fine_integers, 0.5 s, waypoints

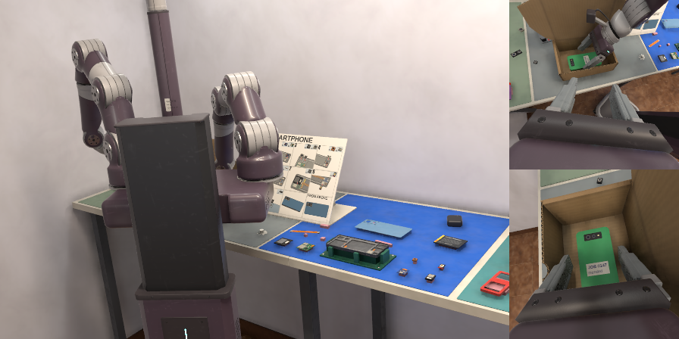R 475 110 41, 33 54 -77, 85 -52 0, 84. L 336 238 221, 40 -59 -70, -82 -57 1, 60. Base. Camera -1384 -420 716, 95 16 -28, 14 -99 -10
47516,11032,4073,-23369,-13097,-8363,8448,33580,23754,22059,23088,-12031,9657,6046,0,0,0

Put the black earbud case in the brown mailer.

43816,7550,12674,-23320,-13122,-8328,8448,33455,23743,22114,23096,-12040,9667,6046,13,-18,3
